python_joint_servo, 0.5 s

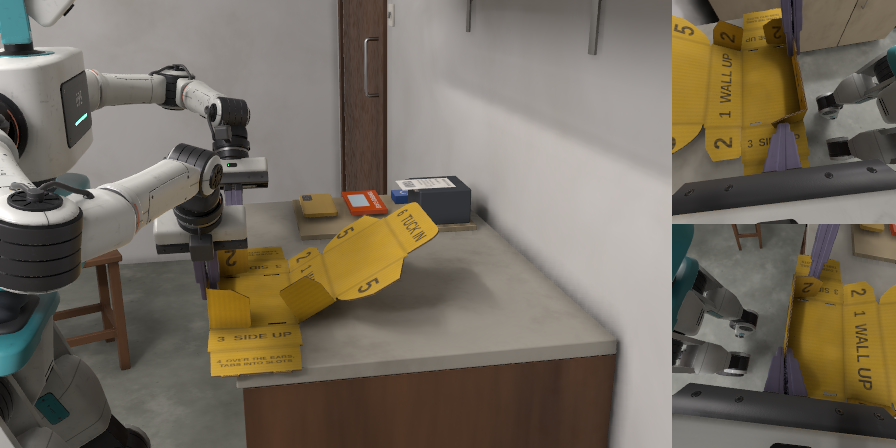R joints 69 65 -78 132 -89 63 -26, 334 -118 884, 1 50 -87, 100 -1 1, 3. L joints 82 50 -90 120 -86 59 -23, 379 59 885, -1 -50 -87, -100 1 1, 0. Torso joints 334. Base. Camera 387 -1226 1337, 13 94 -31, 99 -14 -2
right.servo_j([1.200, 1.131, -1.357, 2.300, -1.550, 1.104, -0.460])
right.gripper.move(0.003)
left.servo_j([1.425, 0.865, -1.574, 2.095, -1.503, 1.034, -0.402])
left.gripper.move(0.000)
torso.move(0.334)
base.move(0.000, 0.000, 0.000)

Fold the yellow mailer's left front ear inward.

right.servo_j([1.201, 1.127, -1.357, 2.295, -1.542, 1.108, -0.471])
right.gripper.move(0.000)
left.servo_j([1.449, 0.678, -1.608, 2.096, -1.616, 1.003, -0.179])
